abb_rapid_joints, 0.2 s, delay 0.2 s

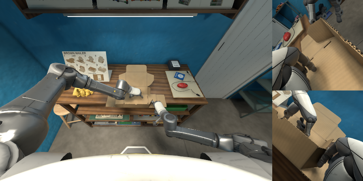R joints 13 47 -72 112 -37 -53 91, 481 -148 844, 36 9 -93, 90 21 38, 42, tips 12 10 134, 16 90 136, 7 47 80, -11 44 71. L joints 70 34 -111 91 43 -10 16, 589 -5 835, 18 -2 -98, -4 100 -2, 68, tips 9 8 133, 16 -106 136, 7 -47 80, -11 -43 71. Torso joints 852. Base. Head 0 52. Camera 127 -2 1543, 61 0 -79, 0 -100 0
T_ROB_R: MoveAbsJ [13.5,47.0,-71.6,112.1,-37.3,-53.0,91.0], vmax, fine, tool0;
T_ROB_R: g_MoveTo 42.0;
T_ROB_R: Set_thumb [11.9,10.0,133.9];
T_ROB_R: Set_index [15.9,89.7,135.6];
T_ROB_R: Set_middle [6.9,46.7,80.3];
T_ROB_R: Set_ring [-10.6,43.7,71.3];
T_ROB_L: MoveAbsJ [69.6,33.6,-110.7,91.2,43.2,-10.1,15.9], vmax, fine, tool0;
T_ROB_L: g_MoveTo 68.4;
T_ROB_L: Set_thumb [9.1,8.1,132.6];
T_ROB_L: Set_index [16.4,-106.1,135.8];
T_ROB_L: Set_middle [6.8,-47.0,80.1];
T_ROB_L: Set_ring [-10.7,-43.5,71.3];
Set_torso [851.8];
Set_base [0.0,0.0,0.0];
Set_head [0.0,52.3];

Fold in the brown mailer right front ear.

T_ROB_R: MoveAbsJ [28.4,41.6,-75.7,119.9,-2.4,-71.9,77.0], vmax, fine, tool0;
T_ROB_R: g_MoveTo 36.2;
T_ROB_R: Set_thumb [12.9,15.0,133.9];
T_ROB_R: Set_index [16.3,83.1,135.6];
T_ROB_R: Set_middle [6.1,46.7,80.5];
T_ROB_R: Set_ring [-10.9,43.7,71.6];
T_ROB_L: MoveAbsJ [69.6,33.1,-111.4,90.5,43.7,-10.1,15.7], vmax, fine, tool0;
T_ROB_L: g_MoveTo 53.3;
T_ROB_L: Set_thumb [9.8,6.0,132.8];
T_ROB_L: Set_index [18.7,-97.4,137.7];
T_ROB_L: Set_middle [6.8,-47.0,80.6];
T_ROB_L: Set_ring [-10.6,-43.5,71.3];
Set_base [0.1,-0.1,0.0];
